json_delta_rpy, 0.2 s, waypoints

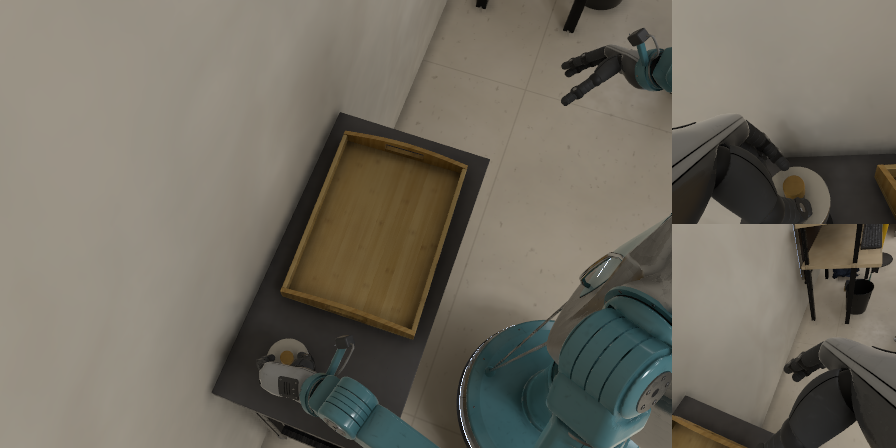R 411 -169 278, 43 66 -62, 52 -74 -42, 96, tips 15 -12 123, 21 106 124, 4 106 125. L 376 499 109, 42 -30 -86, -58 -81 0, 23, tips 16 -21 124, 15 -74 125, 6 -43 71. Base. Camera 91 559 1284, 34 -22 -92, -62 -78 -4

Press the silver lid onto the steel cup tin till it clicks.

{"right": {"position": {"x": 0.1, "y": 0.1, "z": -0.1}}, "left": {"position": {"x": -12.5, "y": -10.3, "z": 31.0}, "rotation": {"roll": 0.0, "pitch": 0.3, "yaw": 0.1}, "grip": 0.25, "thumb": {"thumb_x": -1.0, "thumb_y": 3.0, "thumb_z": 0.0}, "index": {"index_x": 0.0, "index_y": -2.0, "index_z": 1.0}, "middle": {"middle_x": 0.0, "middle_y": 0.2, "middle_z": 3.2}}, "base": {"forward": 0.2, "left": -0.2, "turn_left": 0.0}}
